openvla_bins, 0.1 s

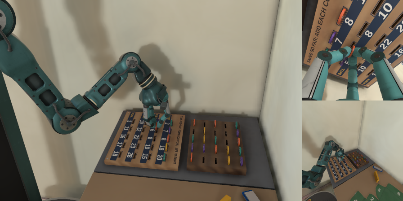R 15 82 1041, 6 87 49, -98 -3 18, 1, tips 0 -11 153, 6 4 152, -6 4 151. Base. Camera 628, -4 -87 -49

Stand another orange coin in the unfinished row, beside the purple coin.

128 130 129 128 128 128 2 128 128 128 129 128 128 128 128 128 128 128 128
